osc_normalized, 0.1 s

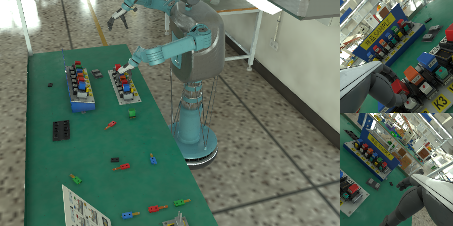R 442 -320 1076, 0 0 -100, 100 0 0, 96, tips 15 -11 123, 21 104 124, 4 105 125. L 483 32 864, 0 2 -100, -100 3 0, 36, tips 15 -21 124, 20 -73 126, 4 -72 125. Base. Camera 805 1888 1993, -26 -76 -59, -95 30 3

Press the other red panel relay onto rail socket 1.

[0.000, 0.000, 0.000, 0.000, 0.000, 0.000, -1.00, 0.000, 0.000, 0.000, 0.000, 0.000, 0.000, 0.000, 0.000, 0.000, 0.000, 0.000, 0.021, 0.000, 0.000, 0.000, -0.21, 0.000, 0.033, 0.000, 0.000, -0.040, 0.000, 0.000, -0.040, 0.000, 0.000, 0.000, 0.000]
